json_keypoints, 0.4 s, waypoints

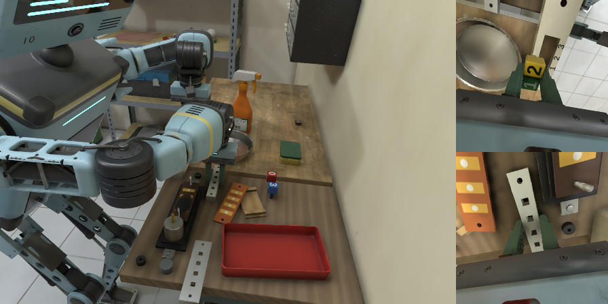R 491 78 17, 0 0 -100, -100 -9 0, 25. L 379 203 127, 0 0 -100, -100 -9 0, 27. Base. Camera 655 -587 563, -16 82 -55, 97 22 4
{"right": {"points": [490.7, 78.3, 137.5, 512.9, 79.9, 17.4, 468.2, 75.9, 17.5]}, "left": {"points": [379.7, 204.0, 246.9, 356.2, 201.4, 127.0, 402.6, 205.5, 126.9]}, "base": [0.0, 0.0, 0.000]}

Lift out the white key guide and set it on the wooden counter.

{"right": {"points": [491.4, 78.2, 137.5, 519.4, 80.5, 17.3, 461.7, 75.3, 17.7]}, "left": {"points": [378.9, 202.6, 246.8, 359.2, 200.7, 126.7, 399.5, 204.2, 126.9]}, "base": [-0.2, -0.2, 0.000]}
